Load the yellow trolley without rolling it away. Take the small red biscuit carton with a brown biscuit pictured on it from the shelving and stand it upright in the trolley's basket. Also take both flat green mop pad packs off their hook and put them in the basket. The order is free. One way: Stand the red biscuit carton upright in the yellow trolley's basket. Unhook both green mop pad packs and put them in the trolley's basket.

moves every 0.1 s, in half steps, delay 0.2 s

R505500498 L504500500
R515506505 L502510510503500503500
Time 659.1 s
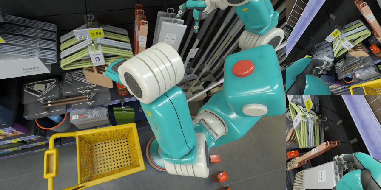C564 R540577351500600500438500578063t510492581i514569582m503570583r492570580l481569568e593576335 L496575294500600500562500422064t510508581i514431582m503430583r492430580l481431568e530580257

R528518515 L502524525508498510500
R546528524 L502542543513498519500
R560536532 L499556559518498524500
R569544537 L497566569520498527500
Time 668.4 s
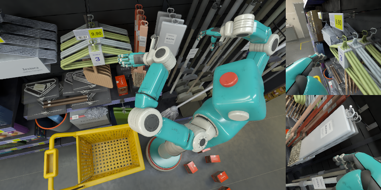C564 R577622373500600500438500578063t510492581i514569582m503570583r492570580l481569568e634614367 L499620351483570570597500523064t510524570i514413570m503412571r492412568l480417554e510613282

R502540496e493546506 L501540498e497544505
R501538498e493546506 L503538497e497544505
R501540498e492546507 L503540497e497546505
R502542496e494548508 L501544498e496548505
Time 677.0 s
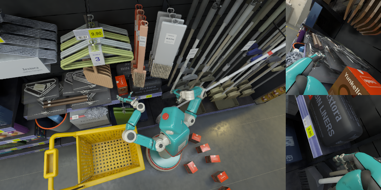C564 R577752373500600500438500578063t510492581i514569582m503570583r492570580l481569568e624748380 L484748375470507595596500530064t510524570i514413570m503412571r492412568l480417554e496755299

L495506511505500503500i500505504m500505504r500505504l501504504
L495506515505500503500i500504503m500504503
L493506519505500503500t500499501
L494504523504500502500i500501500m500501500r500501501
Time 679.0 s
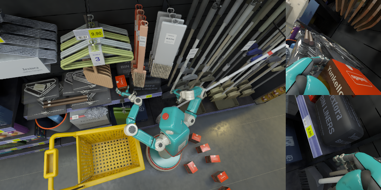C564 R577752373500600500438500578063t510492581i514569582m503570583r492570580l481569568e624748380 L480750387471500596596500529064t510513579i514425579m503423578r492424577l481425563e498757309

Lt500498501i500500501m500502501r500502502l500502501
Lt500497501i500501501m500502501
Lt500493502i500504502m500503501r500505503l500504503
Lt500489503i500507502m500503501
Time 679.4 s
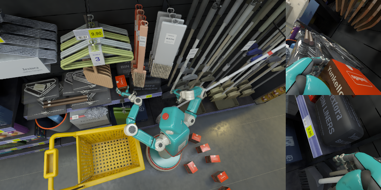C564 R577752373500600500438500578063t510492581i514569582m503570583r492570580l481569568e624748380 L480750387471500596596500529064t510511580i514425580m503425580r492426578l481428565e498757309

hold
Lt500489502i500508502m500504501r500503500l500503502
Lr500503501
Li500507502m500503501r500503501
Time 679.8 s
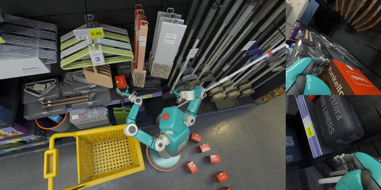C564 R577752373500600500438500578063t510492581i514569582m503570583r492570580l481569568e624748380 L480750387471500596596500529064t510506581i514429580m503429581r492429580l481431568e498757309

Lr500504501
Lr500503501
hold
Lt500489502
Lr500502500l500501501
hold
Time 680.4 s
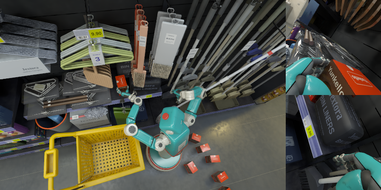C564 R577752373500600500438500578063t510492581i514569582m503570583r492570580l481569568e624748380 L480750387471500596596500529064t510506581i514430581m503430582r492431580l481433568e498757309

hold
hold
L498498499
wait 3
L499496497495502497500
L497490497490504498500
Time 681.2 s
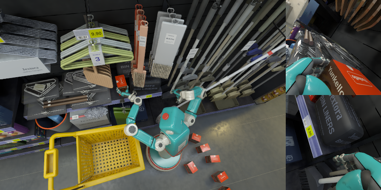C564 R577752373500600500438500578063t510492581i514569582m503570583r492570580l481569568e624748380 L479749387471500596596500529064t510506581i514430581m503430582r492431580l481432568e498757309

L497484497486504498500
L495482496482506496500
L494482493478508494500t500490501i500506502r500504501
L493480490478508494500
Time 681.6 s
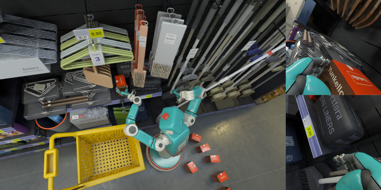C564 R577752373500600500438500578063t510492581i514569582m503570583r492570580l481569568e625748380 L478747387474511596597501526064t510505581i514430581m503430582r492430580l481433568e499755308

L493480490478508494500
L494484489478510496500t500493501i500508503m500503501
L495486487478510496500
L493486486476508495500
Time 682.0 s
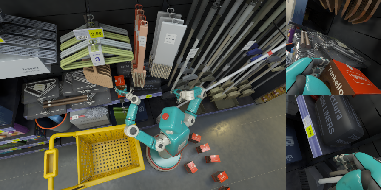C564 R577752373500600500438500578063t510492581i514569582m503570583r492570580l481569568e625748380 L477744386481528594598501519064t510504582i514428581m503429582r491430580l481433569e500751306

L496482485478506496500
L500480485478504496500
L503474484479502497500
L503468484481502498500
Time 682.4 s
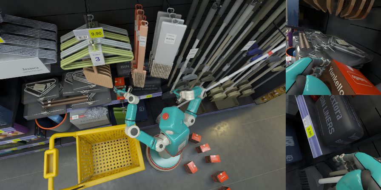C564 R577752373500600500438500578063t510492581i514569582m503570583r492570580l481569568e625748380 L476741383487545589599500514064t510505582i514428581m502430582r491430580l481433569e502748306

L502462486481502498500
L504460486483500499500
L505466489487500499500
L504476491491500500500t499492501r501504501
